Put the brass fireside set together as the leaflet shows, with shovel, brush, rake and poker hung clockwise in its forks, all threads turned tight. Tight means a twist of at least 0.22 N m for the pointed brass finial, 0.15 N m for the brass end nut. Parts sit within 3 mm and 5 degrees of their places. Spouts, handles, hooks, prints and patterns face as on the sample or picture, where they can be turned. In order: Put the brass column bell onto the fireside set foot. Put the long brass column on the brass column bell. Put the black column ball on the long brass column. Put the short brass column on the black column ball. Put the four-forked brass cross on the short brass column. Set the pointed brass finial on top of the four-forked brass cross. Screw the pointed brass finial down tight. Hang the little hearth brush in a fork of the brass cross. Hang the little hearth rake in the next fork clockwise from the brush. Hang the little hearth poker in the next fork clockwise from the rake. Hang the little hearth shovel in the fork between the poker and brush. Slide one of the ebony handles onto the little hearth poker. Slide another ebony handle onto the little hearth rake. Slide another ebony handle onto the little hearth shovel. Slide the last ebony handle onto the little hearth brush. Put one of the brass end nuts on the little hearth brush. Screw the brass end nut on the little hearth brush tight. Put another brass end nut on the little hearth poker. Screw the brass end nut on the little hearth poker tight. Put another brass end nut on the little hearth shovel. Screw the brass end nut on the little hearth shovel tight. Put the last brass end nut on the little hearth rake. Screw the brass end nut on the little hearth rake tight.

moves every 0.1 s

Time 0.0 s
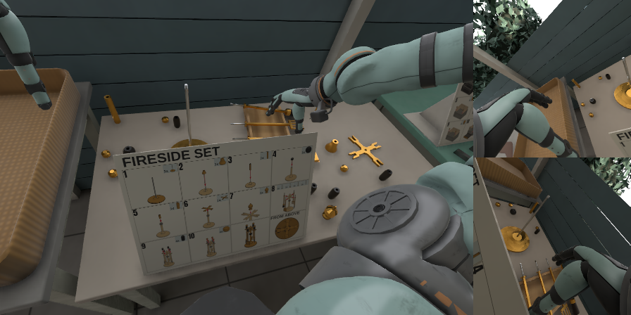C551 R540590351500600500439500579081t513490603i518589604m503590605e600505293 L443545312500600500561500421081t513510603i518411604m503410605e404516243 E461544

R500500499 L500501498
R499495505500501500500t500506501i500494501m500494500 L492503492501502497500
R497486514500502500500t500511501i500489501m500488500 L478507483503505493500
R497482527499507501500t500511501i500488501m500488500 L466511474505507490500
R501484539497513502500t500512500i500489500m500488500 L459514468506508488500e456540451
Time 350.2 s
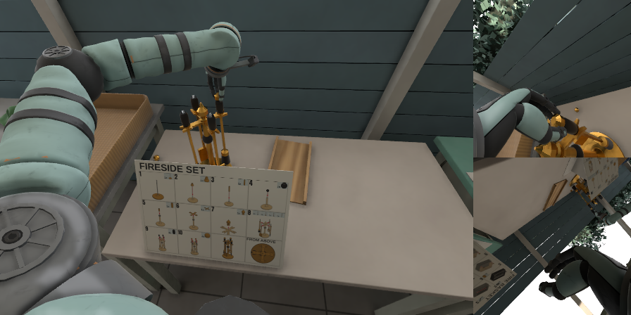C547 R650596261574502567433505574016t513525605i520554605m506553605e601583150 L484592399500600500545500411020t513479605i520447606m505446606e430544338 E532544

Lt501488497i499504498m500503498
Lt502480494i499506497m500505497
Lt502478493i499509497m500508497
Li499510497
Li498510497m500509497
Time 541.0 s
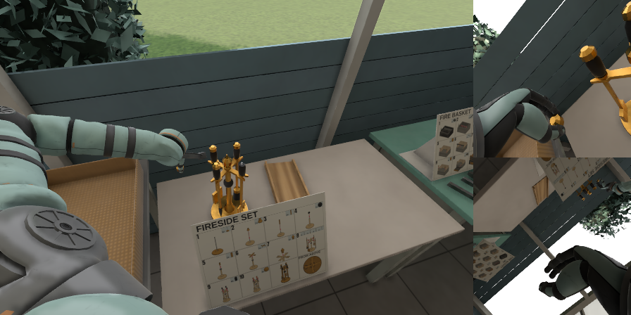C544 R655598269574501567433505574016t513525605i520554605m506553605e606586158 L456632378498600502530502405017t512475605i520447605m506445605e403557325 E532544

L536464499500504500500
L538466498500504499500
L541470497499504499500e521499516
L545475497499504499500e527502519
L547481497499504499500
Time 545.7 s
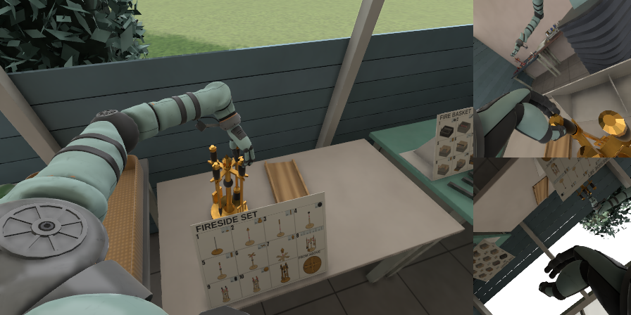C544 R654598269574502567433505574016t513525605i520554605m506553605e606586158 L504624374499600499423500564021t513477605i520445606m505443605e438571341 E532544

L499501499500474500500t500507500i500491500m500492500e475494494
L500501500501461500500i500493500m500492500
L500501499501453500500m500495500
L500501499500450500500m500501500
L500500499500450500500m500502500
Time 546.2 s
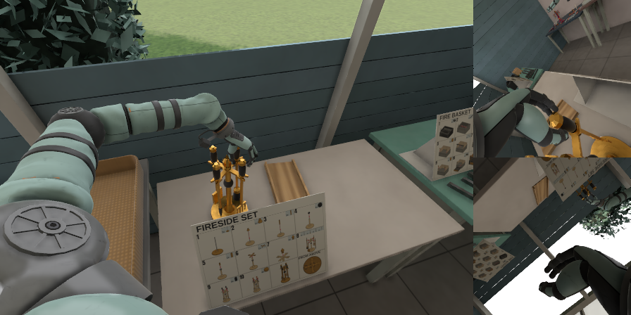C544 R655599269574501567433505574016t513525605i520554605m506553605e606586158 L504624374499600499400499496035t513484605i520437606m506436605e423565337 E532544

L500500499501452499500i500500499
L501500499501454499500
L501501500500453500500
L500500501500450500500
L500500502501449500500
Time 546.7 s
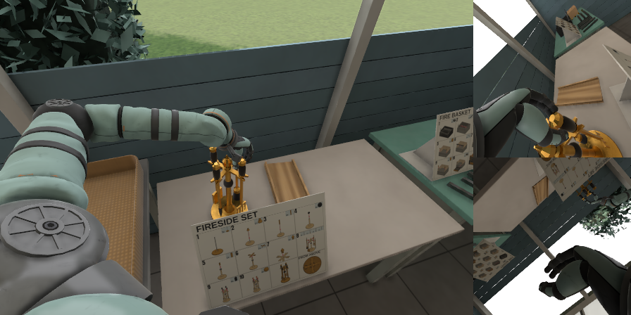C544 R655599269574501567433505574016t513525605i520554605m506553605e606586158 L505624374499600498441498419034t513484605i520437605m505437605e421563337 E532544

L500500502502448500500t500496500i500503500m500503500
L500500502501449501500t500494500i500504500m500505500
L500501501501452501500i500504500m500505500
L499501500501461501500t499494500i500504500m500505500
L499500500500472501500t500497500i500504500m500505500
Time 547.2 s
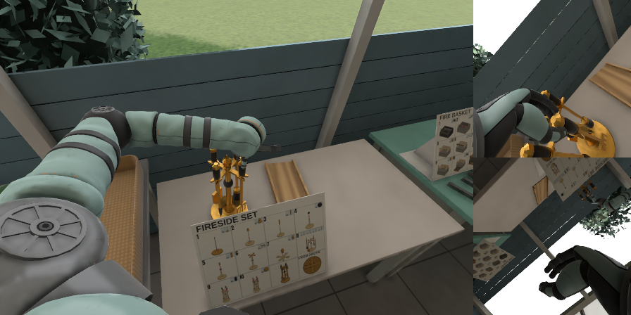C544 R654599269574502567433505574016t513525605i520554605m506553605e606586158 L505624375501600500525500403024t513479605i520442605m505443605e437569341 E532544

L499500500500485501500t500500499i500504500m500505500
L499501500i500504500m500501500
Li500504500
Li500504500
Lt500498500i499500500m500502500
Lt501492499i499502499m500504499
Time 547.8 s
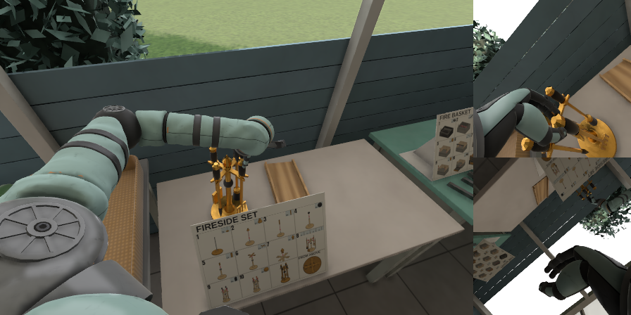C544 R654599269574502567433505574016t513525605i520554605m506553605e606586158 L505624375500600500538500407021t513479604i520446605m505446606e440569342 E532544

L499501499t501490498i499503499m500505498
Lt501490498i499504499
L499501499t501489497i499506498m499506497
Lt501487497i499507498
hold
Lt501486496i499507498m500507498
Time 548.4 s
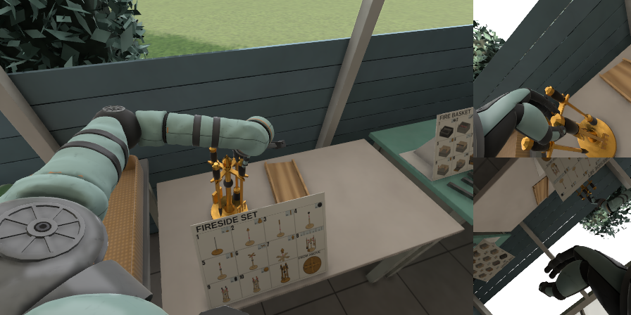C544 R654599269574502567433505574016t513525605i520554605m506553605e606586158 L504624375500600500538500407017t513477604i520447605m505447605e440569342 E532544

L499500499500506500500t500487496
L499500500500516500500
L499500500500529500500e476495495
L499500500499542500500t500486496
L499500499499549500500t500484495i499509497m500509496
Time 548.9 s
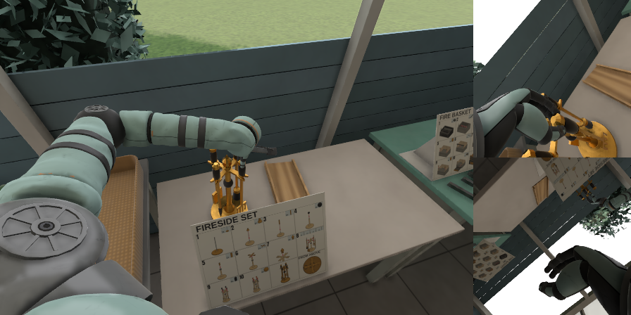C544 R654599269574502567433505574016t513525605i520554605m506553605e606586158 L505624375499600499497499400017t513477604i520447605m505447605e431567340 E532544

L499500499500551499500t500482494
L499501499500551499500t500481494i498510497m500510496
L499501499500551499500
L498501499499550499500
L498500500499549499500
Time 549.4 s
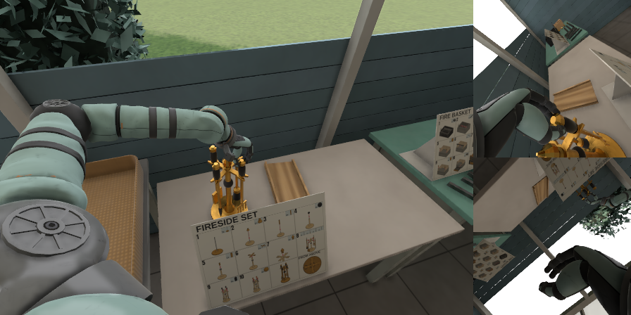C544 R654599269574501567433505574016t513525605i520554605m506553605e606586158 L505624374499600499417498444017t513476604i520447605m506447605e419561336 E532544

L499500501500549499500
L499500501500549499500
L499500500499550499500
L500500499500551499500
L500500499500546499500t500490497i499505498m500505498
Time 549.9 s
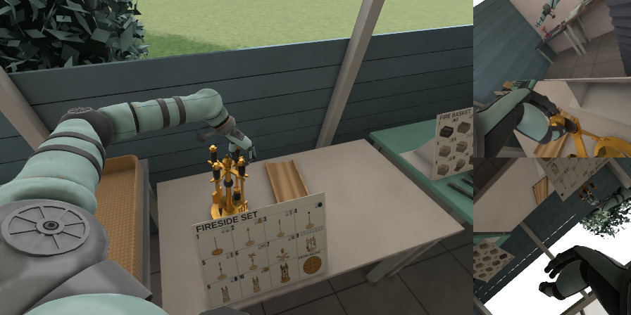C544 R655598269574502567433505574016t513525605i520554605m506553605e606586158 L504624374500600499403500525017t513476604i520447605m506447605e429568339 E532544

L500500499500535500500t500499500i500499500m500501500
L500500500500522501500t500501500m500499500
L499500499501509501500t500501500i500498500m500498500
L499500499501496501500t499502500i500498500m500498500
L499501500500484500500t499502500i500497500m500497500
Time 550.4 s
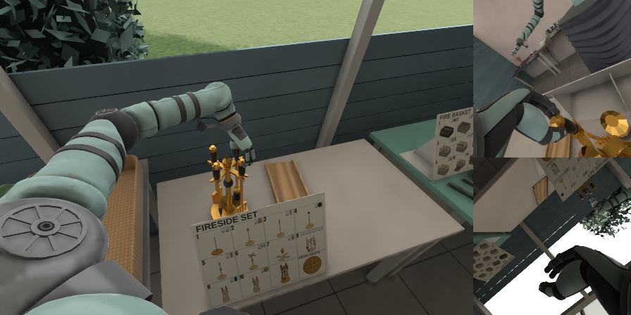C544 R654599269574502567433505574016t513525605i520554605m506553605e606586158 L505624374500600500422500562022t513479605i520445605m506445606e438570341 E532544

L499501500500472500500t500506500i500493500m500492500e474493494
L498501499500459500500t500504500
L498501499500452500500
L499501499500450500500i500498500m500499500
L499501499501451500500
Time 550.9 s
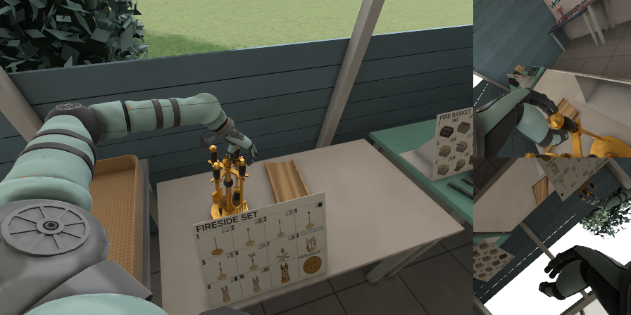C544 R655598269574501567433505574016t513525605i520554605m506553605e606586158 L504624375498600499400498492033t513483605i520438605m506437606e423563337 E532544

L500500499501453500500
L501500499500453499500
L500501500500452499500
L500501500501450499500
L500500501501449500500
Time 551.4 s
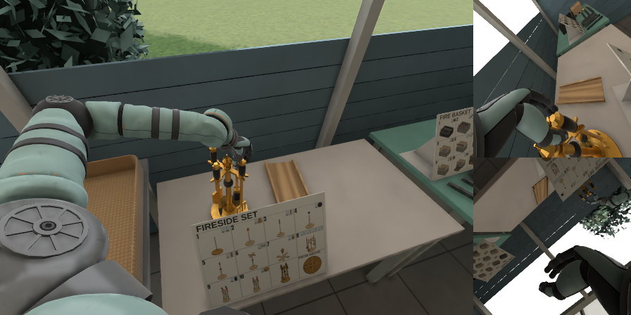C544 R655598269574501567433505574016t513525605i520554605m506553605e606586158 L504624374500600499445499417034t513484605i520438605m506437606e422561337 E532544

L500500501501449500500t500495500i500504500m500505500
L500500501501449501500i500505500m500506500
L500501500501453501500t500495500i500505500m500506500
L499501500501463501500t500495500i500505500m500506500
L499500500500475501500t500496500i500505500m500506500
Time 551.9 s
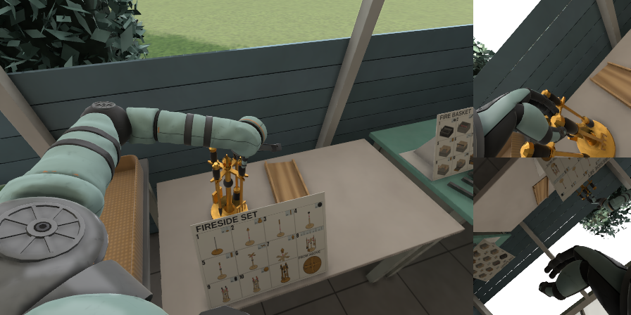C544 R654599269574502567433505574016t513525605i520554605m506553605e606586158 L504624374501600500528500404022t513478605i520443605m506444606e437566342 E532544

L499500500500488501500t500501500i500505500m500506500
Lt500499500i500501500m499502499
Lt501491498i499502499m499504498
Lt501482495i499505498m499506497
Lt502478492i498509497m500509496
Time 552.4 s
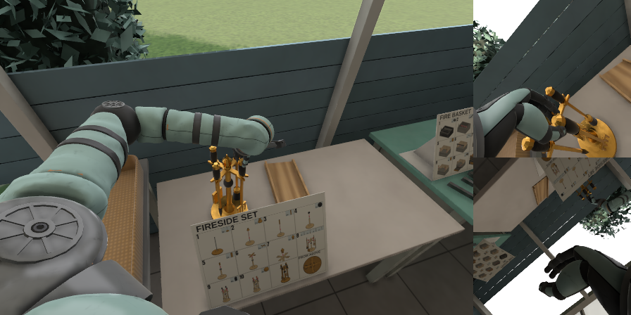C544 R654598269574502567433505574016t513525605i520554605m506553605e606586158 L505624375500600500538500407019t513478605i520446605m505447605e440566342 E532544

Lt502480493i499510497
Li498511497m500510496
hold
L499501499500504500500
L500501499499513500500
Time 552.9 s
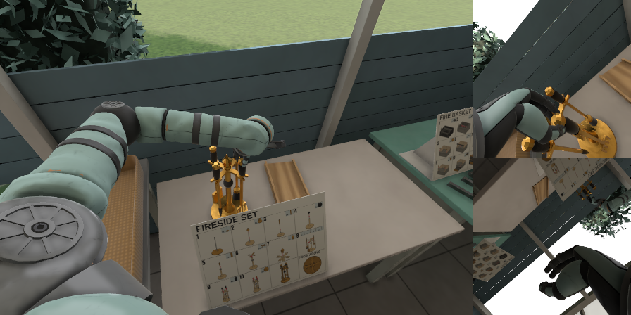C544 R654598269574502567433505574016t513525605i520554605m506553605e606586158 L504624375500600500535500406016t513476604i520445605m506448605e440566342 E532544

L500501500499525500500e480495496
L499501500499538500500
L499502499500547499500
L499501499500550499500
L499501499500551500500
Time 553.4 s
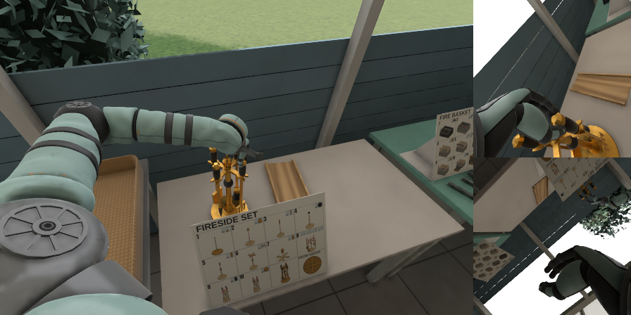C544 R655598269574501567433505574016t513525605i520554605m506553605e606586158 L505624375499600499465499406016t514476604i520445605m505448605e425564338 E532544

L500502500499551500500t500481493i499511496
L499502499499550499500
L499502499499548499500
L499502500499546500500
L499501500499547499500
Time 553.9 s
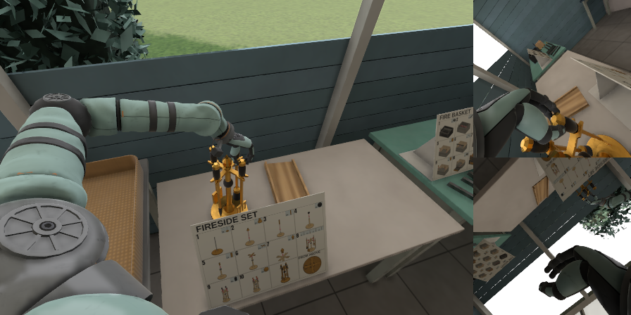C544 R654599269574501567433505574016t513525605i520554605m506553605e606586158 L505624375498600500404498471016t513476604i521446605m505448605e421560337 E532544

L499501500499550499500
L499501499499551499500
L500501499500548499500t500486496i498508498m500506497
L500501499500539500500t500496499i500502499m500502499
L499501499500528500500t500501500i500499500m500499500
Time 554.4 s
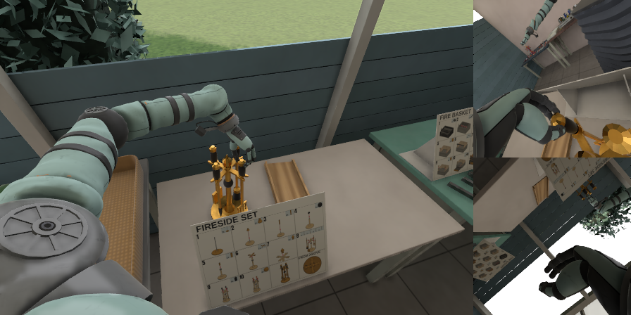C544 R654599269574502567433505574016t513525605i520554605m506553605e606586158 L505624374500600499416501555017t513476604i521445605m506448605e435569341 E532544

L499501499500514500500t500501500i500499500m500499500
L499501499501502501500t500501500i500498500m500498500
L498501499501489501500t500502500i500498500m500498500
L498501499500477501500t500506500i500494500m500491500e479494496
L499501500500463500500t500506500m500490500
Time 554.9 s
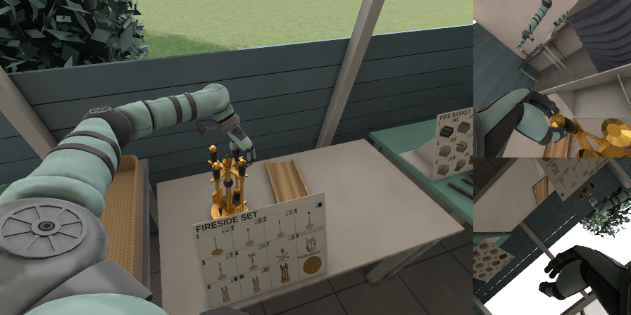C544 R654599269574502567433505574016t513525605i520554605m506553605e606586158 L505624374500600500417500555023t513479604i521443605m505445605e434568341 E532544

L499501500500454500500i499496500
L499500499500450500500t500502500m500498500
L499501499501450500500
L500500499501453500500
L500500498500456499500
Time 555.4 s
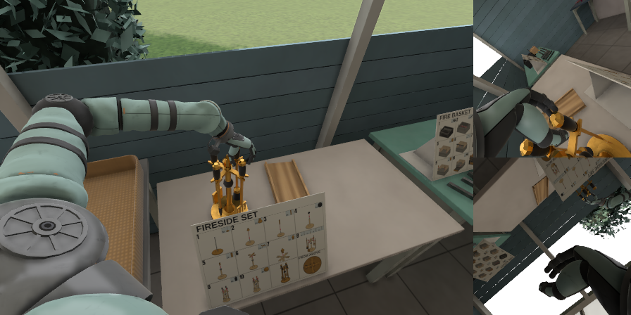C544 R655598269574501567433505574016t513525605i520554605m506553605e606586158 L505624375498600499407498464034t513484604i520438605m505437605e421559337 E532544

L500501499500454499500
L500501500501451499500t500498500i500501500m500502500
L500500501501449500500t500495500i500505500m500505500
L500499502501449500500t500495500m500505500e525509510
L500500501501458501500t500495500i500505500m500505500
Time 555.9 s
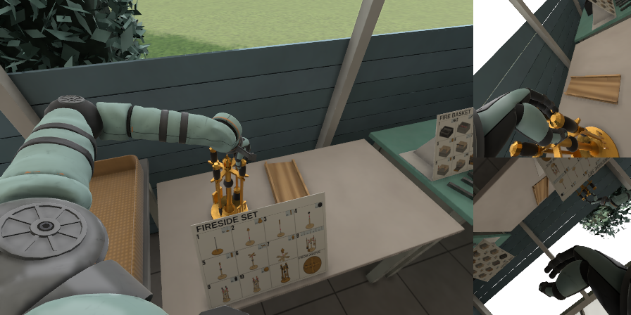C544 R655598269574501567433505574016t513525605i520554605m506553605e606586158 L505624374500600499471499404027t513481604i520441605m505441605e426561339 E532544

L500500500501469501500t500496500i500505500m500505500
L499501500501481501500t500496500i500505500m500505500
L499501500t500498500i500505500m500505500
Li500501499m500501499
Lt501490498i499504499m500504498
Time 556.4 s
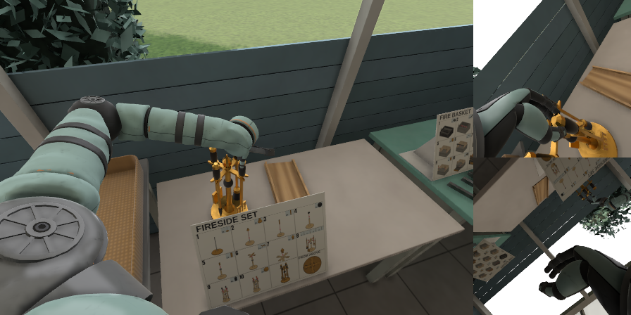C544 R654599269574502567433505574016t513525605i520554605m506553605e606586158 L505624375500600500501500400020t513478605i520446606m505446606e432563341 E532544

Lt502482494i499507497m499507496
Lt502479493i498509497m499509496
Li498510497m499510496
Li498511497
hold
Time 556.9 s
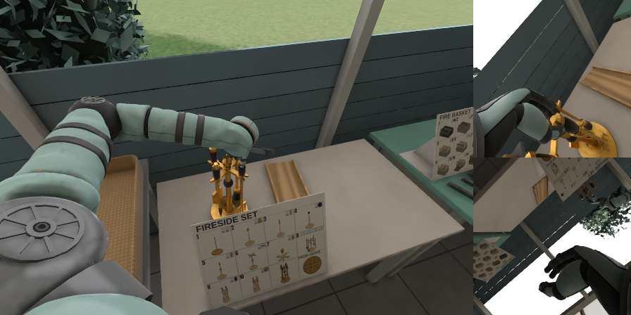C544 R654599269574502567433505574016t513525605i520554605m506553605e606586158 L505624375500600500501500400017t513475604i520446605m504447605e432563341 E532544

L499501500500509500500t501483494i499510497
L500501500500520500500t500487496i499507498m501507498
L499501500499532499500t500485495i499508497
L499501500499543499500i499508498
L499501500500549500500m500508497
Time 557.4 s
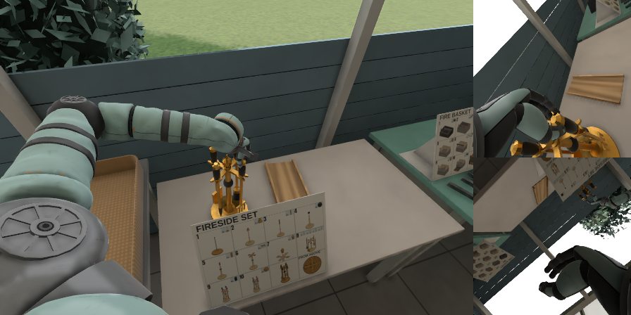C544 R655598269574501567433505574016t513525605i520554605m506553605e606586158 L505624375500600499456499410017t513476604i520447605m505446605e424561338 E532544

L499502499500551500500t501482494i498509497m500509496
L499502499499548499500t501480493i498510497m499510496
L499501500499545499500
L499501501500545500500
L500501500500548499500
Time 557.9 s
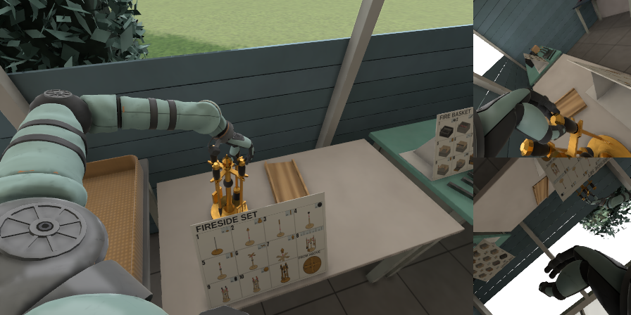C544 R654599269574502567433505574016t513525605i520554605m506553605e606586158 L504624375499600500405499470016t513476604i520447605m505447605e422559338 E532544

L500501499499550499500
L500501499499551499500
L500501499499545499500t500490497i499505498m500505498
L500501499499535500500t500501500i500501500m500501500
L500500499500523501500i500499500m500499500
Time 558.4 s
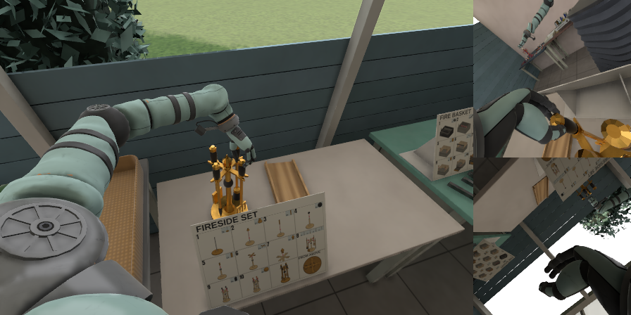C544 R654599269574502567433505574016t513525605i520554605m506553605e606586158 L505624375501600500416501554017t514476604i520446605m504446605e436568341 E532544

L499501499500510501500t500501500i500498500m500498500
L499501499500495500500t499501500i500498500m500497500e496496500
L499501500500480500500t499502500i500497500m500497500e482493497
L499501500500466500500t499507500i500493500m500493500
L499501499500454500500t499505500m501494500
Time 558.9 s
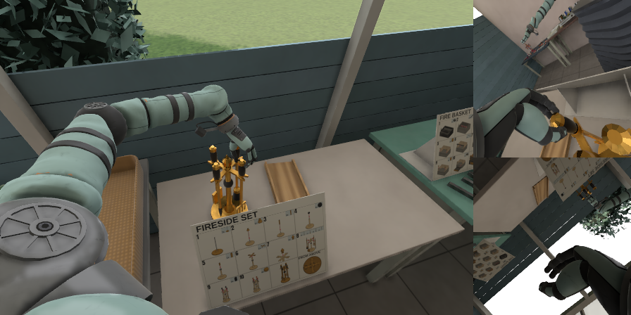C544 R654599269574502567433505574016t513525605i520554605m506553605e606586158 L505624375499600500409500541026t514480604i520442605m504442605e432566340 E532544

L499500499500449500500t499504500
L499500499500451500500
L500500499500454500500
L500500499500456499500
L500501499500458499500e496499498
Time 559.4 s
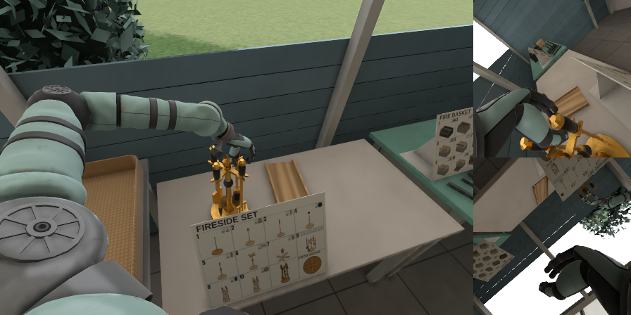C544 R654599269574501567433505574016t513525605i520554605m506553605e606586158 L504624375499600499411498454034t513484604i520437605m505437605e421555337 E532544

L500501500501455500500t500495500i500505500m500505500
L500500501501449500500
L500499502502451500500t500495500i500505500m500505500
L500500501501459500500t500496500i500506500m500505500
L500501500501473500500t500496500i500506500m500505500
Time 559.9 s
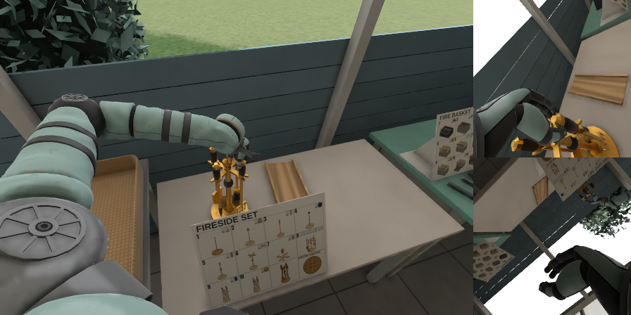C544 R655599269574501567433505574016t513525605i520554605m506553605e606586158 L505624375500600499469499405024t513479604i520443605m505443605e427561340 E532544

L500501500501488501500t500496500i500506500m500505500
Lt500501500i500501500m500505500
Lt501495499i499503499m500502499
L499501500t502487496i499507497m500505497
Lt502479494i498510497m500507496
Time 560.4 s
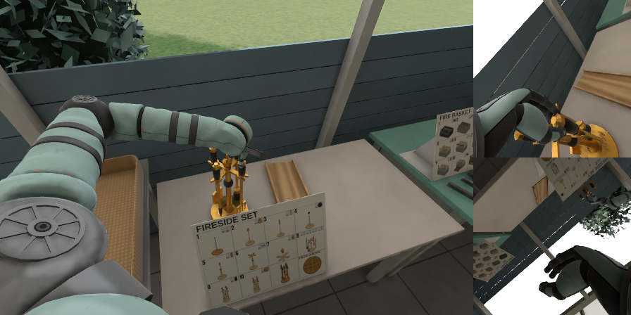C544 R655599269574501567433505574016t513525605i520554605m506553605e606586158 L505624375500600500485500401019t513478605i520447606m505447606e430562340 E532544

Lt502479493i498510497m499508496
Li498511496m499509496
hold
L499501500500505500500
L499501500500517500500
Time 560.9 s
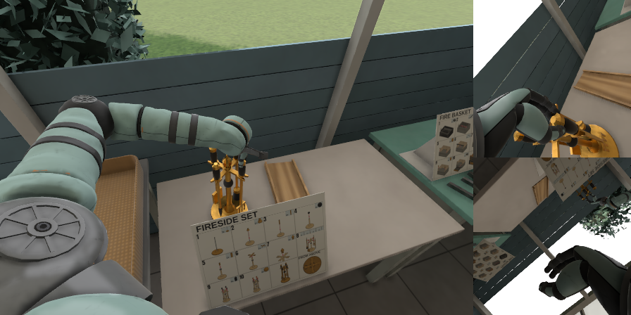C544 R654599269574502567433505574016t513525605i520554605m506553605e606586158 L505624375500600500482500402016t512476604i520447605m505448605e429562340 E532544

L499501499499532500500
L499501499499545500500
L498501499499550499500
L498501499499549499500
L499501500500546499500
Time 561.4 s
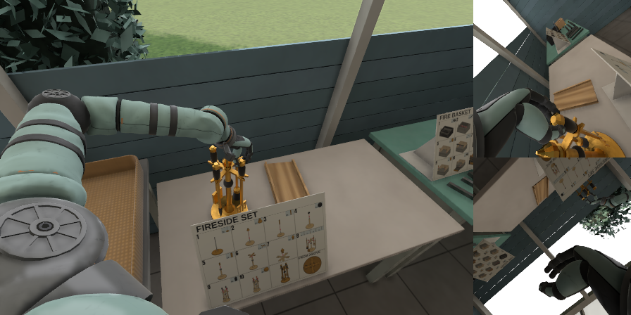C544 R655599269574501567433505574016t513525605i520554605m506553605e606586158 L504624374499600499418498443016t513476604i520446605m505448605e421557337 E532544

L500501501500545499500e505508502
L500501501500545499500
L499501499500548499500
L499501499500553499500
L500500499500550499500t500490498i499506499m500504499
